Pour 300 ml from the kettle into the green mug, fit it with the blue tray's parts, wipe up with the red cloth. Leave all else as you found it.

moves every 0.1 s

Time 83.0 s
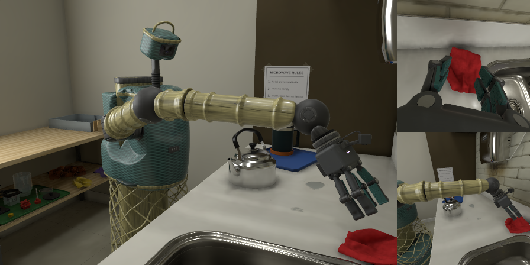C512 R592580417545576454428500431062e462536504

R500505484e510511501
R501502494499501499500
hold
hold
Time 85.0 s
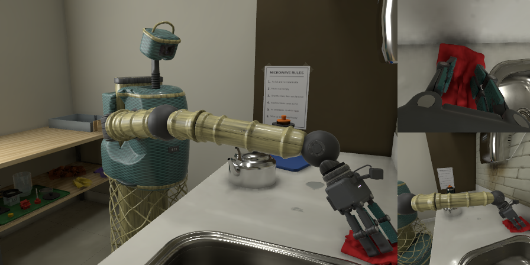C512 R596596409545575451427500432043e473550506

R501509499501500500490
R501509499501500500490
R502509499500500501490
R502509499500500501490
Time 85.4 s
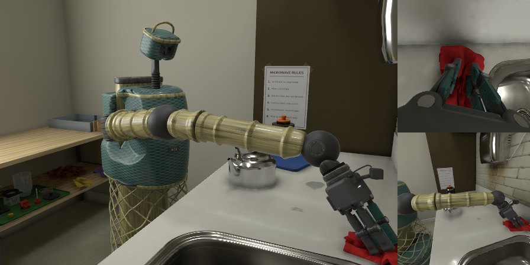C512 R596596409545575451427500432023e473551507

R501509500501500500490
R501509500501500500490
R501508499500500500493
R501508499500500501493
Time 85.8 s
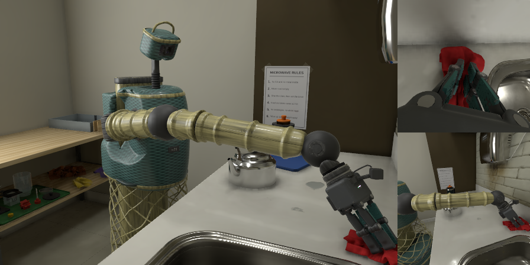C512 R597596409545575451427500432012e473550506

R501508499501500501494
hold
hold
R501508499500500500500
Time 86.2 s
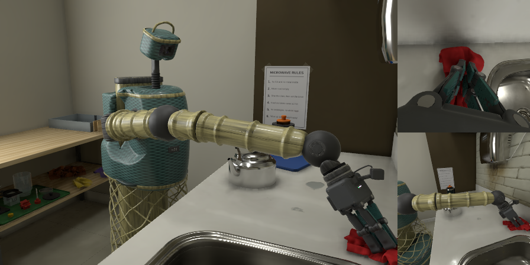C512 R597596409544575452427500432007e473551507

hold
hold
hold
hold
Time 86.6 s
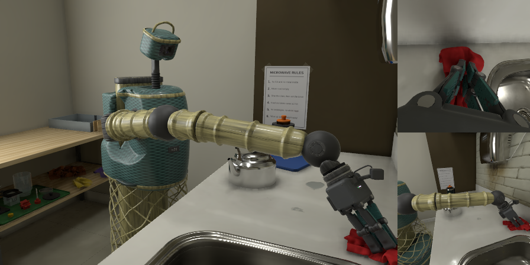C512 R597596409545575452427500432007e473551507

hold
hold
hold
hold
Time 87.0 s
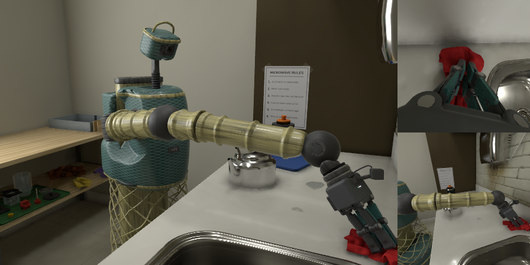C512 R597596409545575452427500432007e473551507

hold
hold
hold
hold
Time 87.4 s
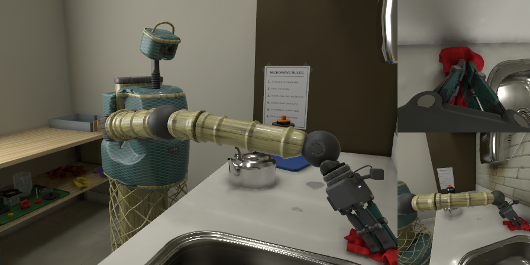C512 R597596409545575452427500432007e473551507

hold
hold
hold
hold
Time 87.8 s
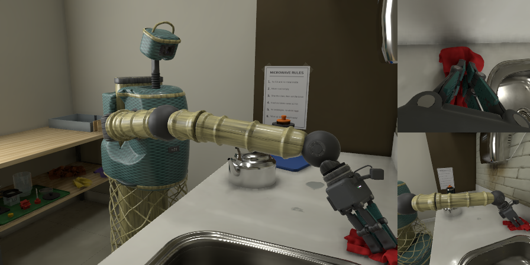C512 R597596409545575452427500432007e473551507

hold
hold
hold
hold
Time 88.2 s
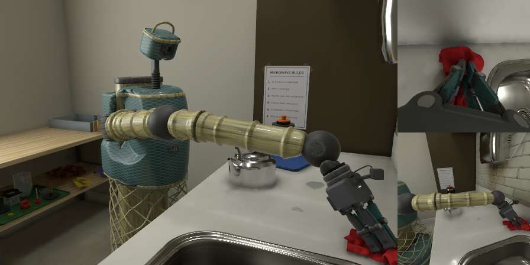C512 R597596409545575452427500432007e473551507

hold
hold
hold
hold
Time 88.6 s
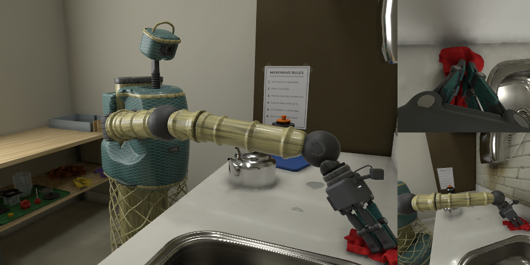C512 R597596409545575452427500432007e473551507

hold
hold
hold
hold
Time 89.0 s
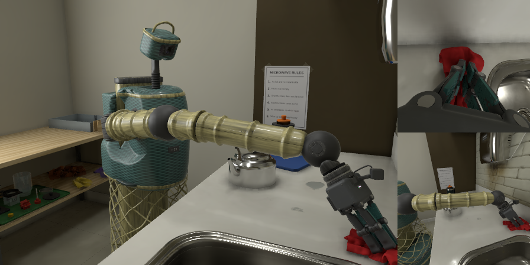C512 R597596409545575452427500432007e473551507

hold
hold
hold
hold
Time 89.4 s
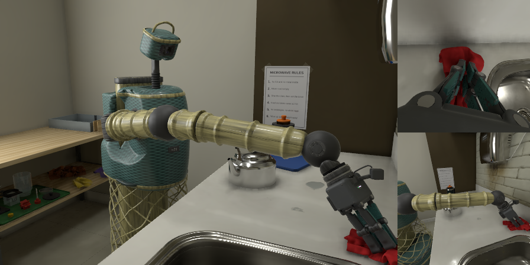C512 R597596409545575452427500432007e473551507

hold
hold
hold
R500498500
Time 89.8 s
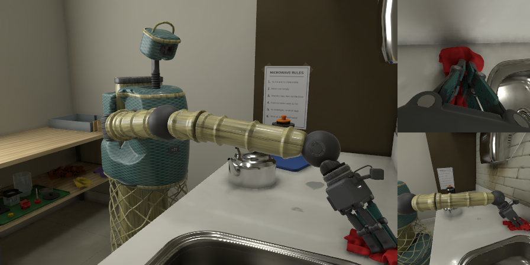C512 R597596409545575452427500432007e473551507

R500487500
R500473500e502492503
R499462502e501488504
R496459507499501501500e496479502
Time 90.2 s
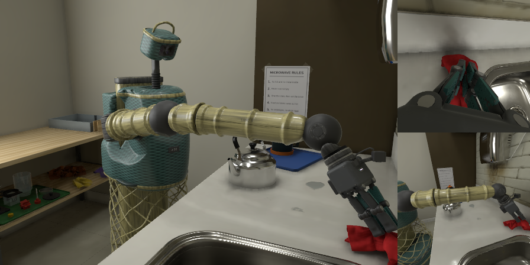C512 R596584410544576452426500432007e473547508

R493461513499502503500
R488469525500503505500
R484478535500504506500
R480485541499505507500
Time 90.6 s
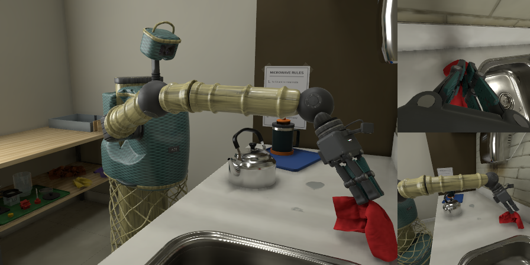C512 R590573421536578448423494436007e465531508

R477489545499506508500e473459504
R477491547500506509500
R477492547501506509500
R478493545500505509500e487468512
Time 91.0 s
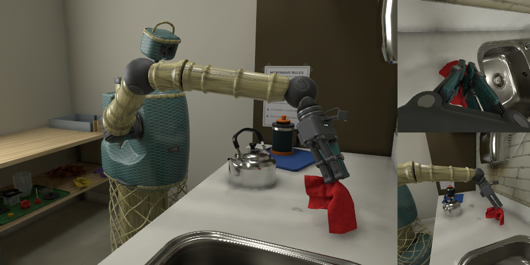C512 R581569439524580445420485443007e454514511

R479497542500505509500e490474511
R483508533501505507500e495484508
R488521524501504505500e499494504
R494534513e502504499
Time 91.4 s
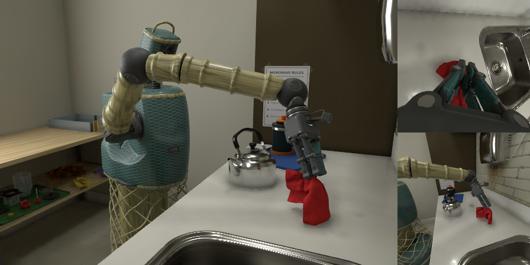C512 R573574454512582444418477448007e451506514

R498542505500501502500e505511495
R499542502e506514493
R500540504
R499530504
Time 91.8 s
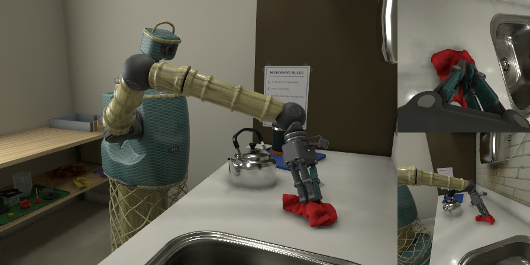C512 R572590455511582443418476449007e453511512

R498521505
R498512504
R499506502
R500503501
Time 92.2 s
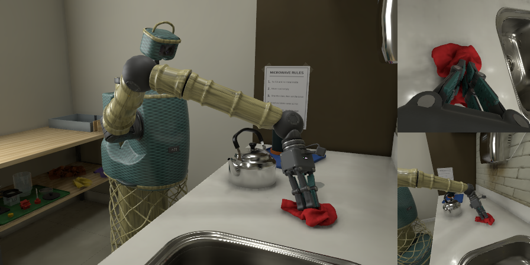C512 R571596456511582443418476449007e453512512

R500502501
hold
hold
hold
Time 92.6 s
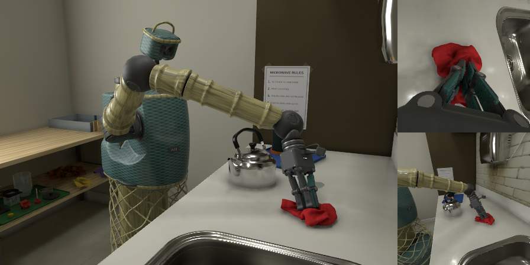C512 R571596456511582444418476449007e453512512

R498502502
R495501507
R491501512
R488501518
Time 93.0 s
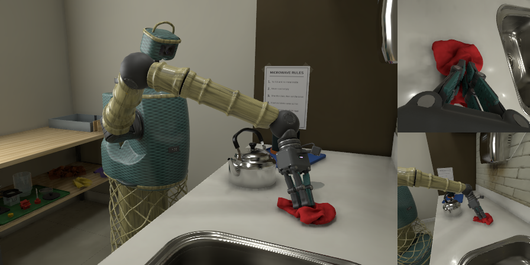C512 R569597459511582443418476449007e451510512

R488501521
R491501524
R498501526
R506501527
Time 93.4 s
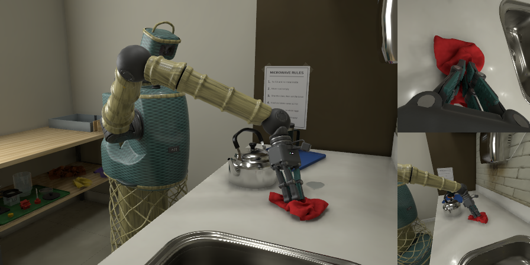C512 R565596469511582443418476449007e449504515

R515502530
R521501531
R525501532
R526501532
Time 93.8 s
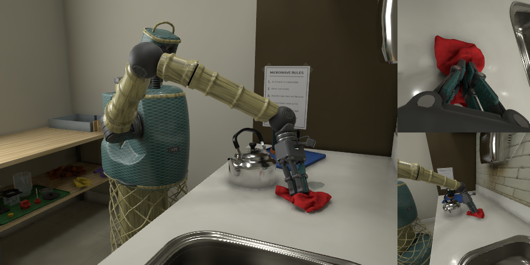C512 R573597482511582443418476449007e457501521

R527501532
R529501531
R530501527
R529501523
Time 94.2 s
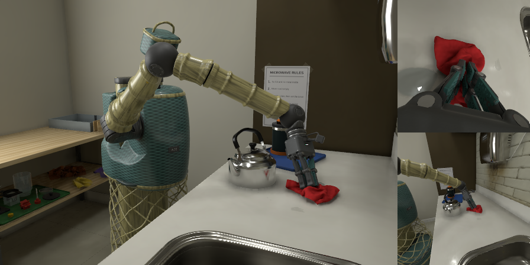C512 R586597495511582443418475449007e469501529

R527501518
R525501515
R524501514
R521501515
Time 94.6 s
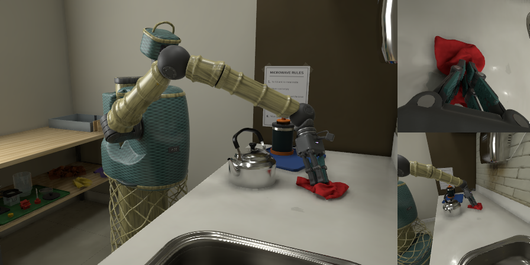C512 R596597502510582443418475449007e478503534

R519501517
R517501519
R512501521
R505501522
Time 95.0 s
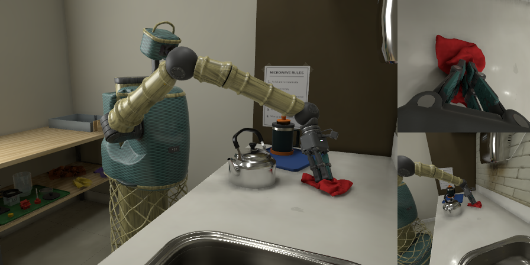C512 R602597510511582443418475449007e485504540

R496500519
R487500514501499500500
R481500506
R479500498500500500500
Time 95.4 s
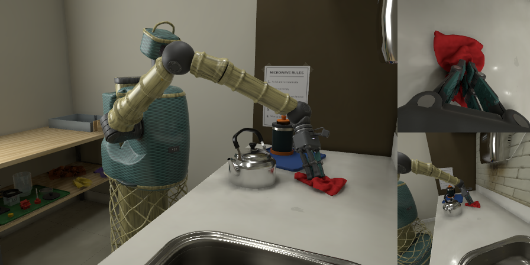C512 R597597515511582444418476448007e482499541

R481501490
R486501484
R491501479
R496501476
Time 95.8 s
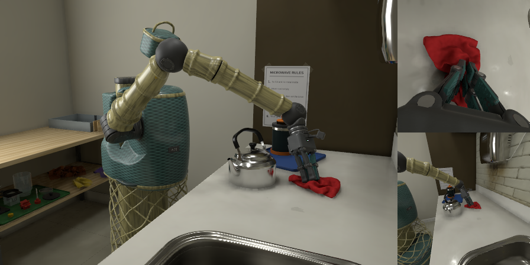C512 R591597509511582444418476448007e476497538

R503501479
R509501483
R514501492
R518502504
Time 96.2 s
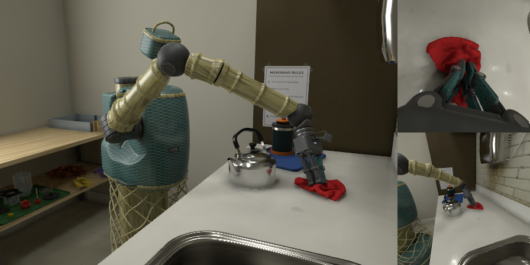C512 R595597502511582444418476448007e478501536

R518501514
R516501519
R510501521
R501501521
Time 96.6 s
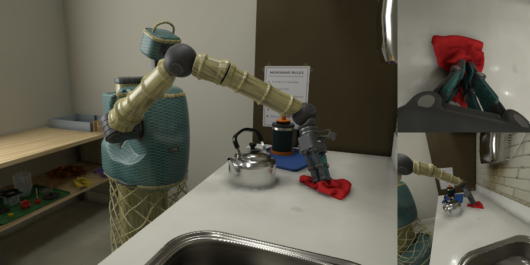C512 R600597509511582443418475448007e484502541

R491501521
R482501521
R476501523
R473501525
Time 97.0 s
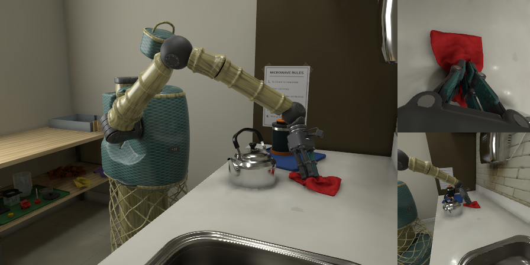C512 R591597518511582443418476448007e480495544

R473501526
R473501525
R474501524
R476501523
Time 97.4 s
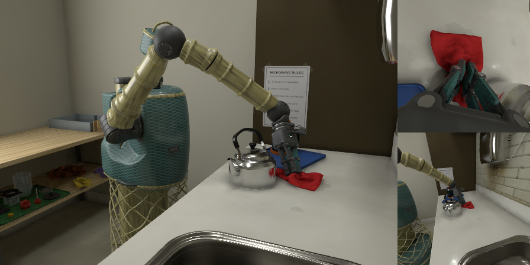C512 R581597527512582443418476448007e474486549

R480501521
R482501519
R484501519
R485501520
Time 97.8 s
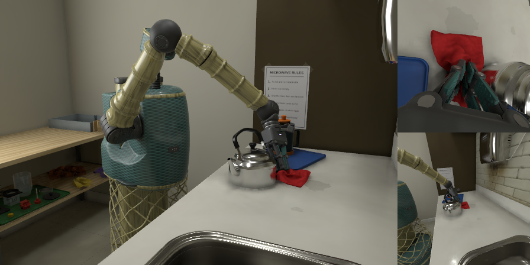C512 R572597536511582443418476448007e470480553

R485501520
R485501520
R487501518
R490501514
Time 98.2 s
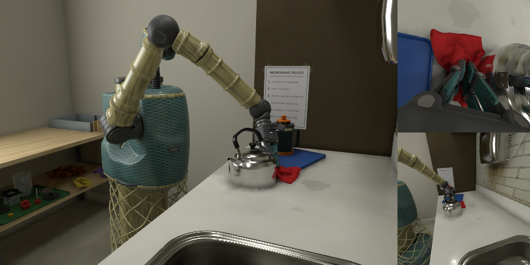C512 R566597544511582443418476449007e468476557

R494501509
hold
hold
hold
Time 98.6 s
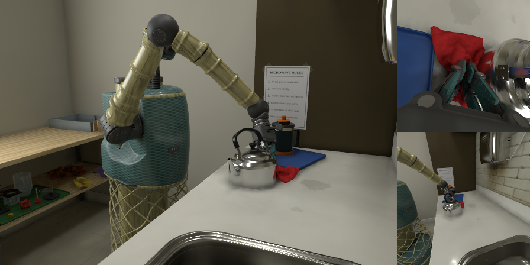C512 R565597545511582444418476449007e467475559

hold
hold
R501495500
R502488501
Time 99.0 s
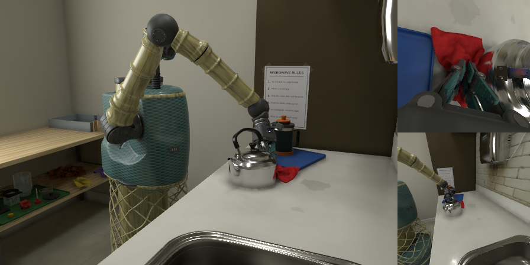C512 R565597545511582444418475449007e467475559

R505477501
R507467502
R509459503e487491503
R510455502e487492502
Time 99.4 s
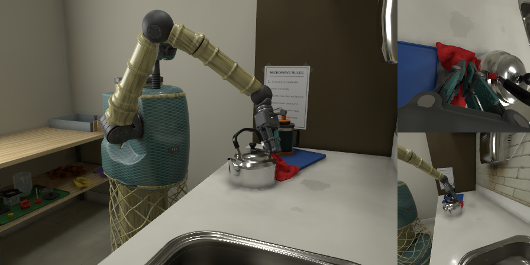C512 R568584546511582444418475449007e462471560

R513455500e490493502
R516459497e495496502
R520468490500500499500e501501499
R524476482500499498500e505506495
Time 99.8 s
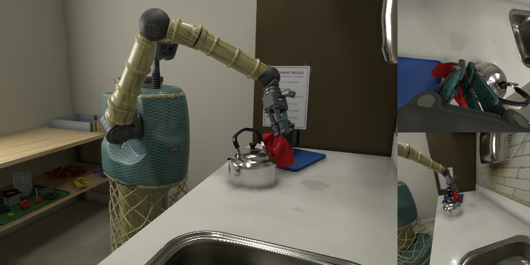C512 R576565543512582444418477448007e460470560

R524486472e507510489
R520493464499499498500e506512484
R510499459499498497500
R499503457500498497500
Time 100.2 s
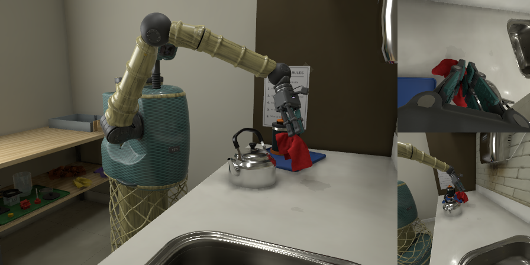C512 R583562530515582444418478447007e462475553

R490506462500498497500
R488508469
R489506480
R492504489500500499500
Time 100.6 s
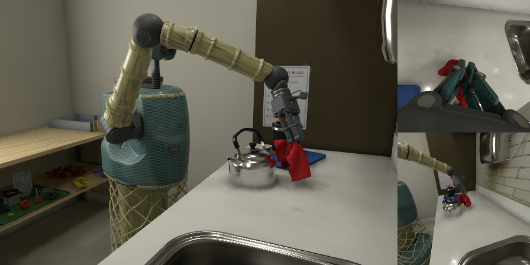C512 R578565516518582445419481445007e456476546

R495502495
hold
hold
hold
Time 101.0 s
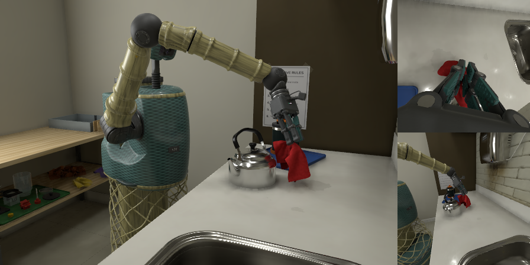C512 R577566515519581445419482445007e455476546

hold
R500499500
hold
hold
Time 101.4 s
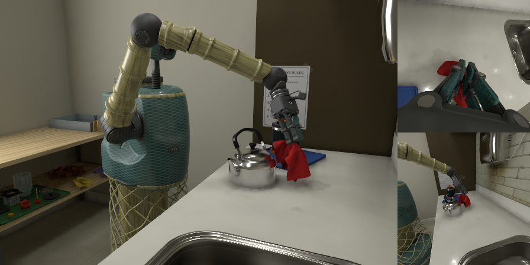C512 R577566515519581445419482445007e455476546

hold
hold
hold
hold
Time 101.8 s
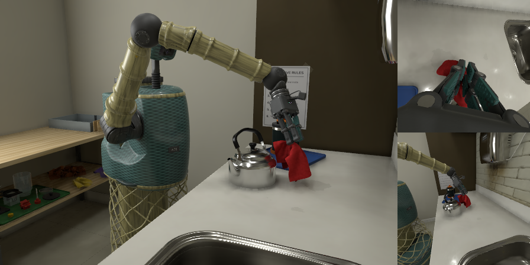C512 R577566515519581445419482445007e455476546

hold
hold
hold
hold
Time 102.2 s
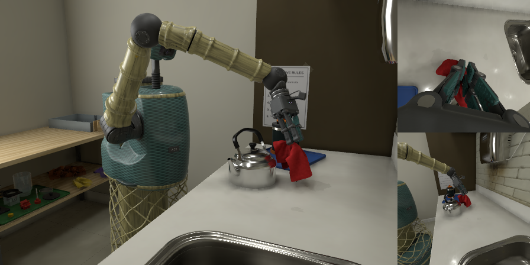C512 R577566515519581445419482445007e455476546

hold
hold
hold
hold
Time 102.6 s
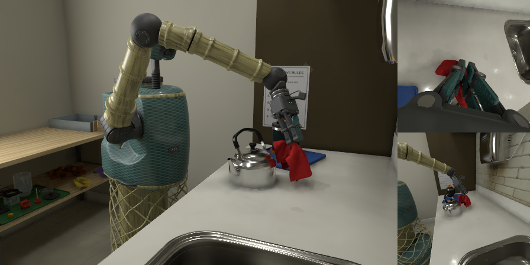C512 R577566515519581445419482445007e455476546

hold
hold
hold
hold
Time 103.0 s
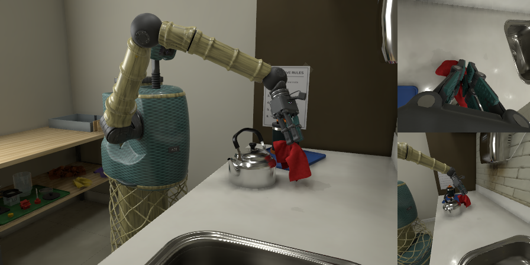C512 R577566515519581445419482445007e455476546

hold
hold
hold
hold
